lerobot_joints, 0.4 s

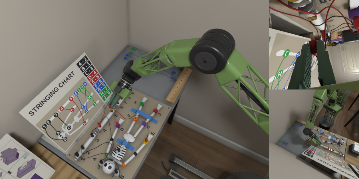R joints -16 55 82 70 63 45, 926 455 83, -15 83 -54, -98 -21 -6, 12. Torso joints 548. Base. Camera 400 695 979, 47 -38 -80, -62 -78 0
{"j1.pos": -15.8, "j2.pos": 55.4, "j3.pos": 82.4, "j4.pos": 70.2, "j5.pos": 63.1, "j6.pos": 44.8, "grip.pos": 11, "t1.pos": 548.2, "forward.pos": 0.0, "left.pos": 0.0, "turn_left.pos": 0.0}

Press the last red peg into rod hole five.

{"j1.pos": -15.8, "j2.pos": 56.1, "j3.pos": 82.1, "j4.pos": 70.6, "j5.pos": 63.5, "j6.pos": 47.7, "grip.pos": 0, "t1.pos": 548.2, "forward.pos": 0.0, "left.pos": 0.0, "turn_left.pos": 0.0}
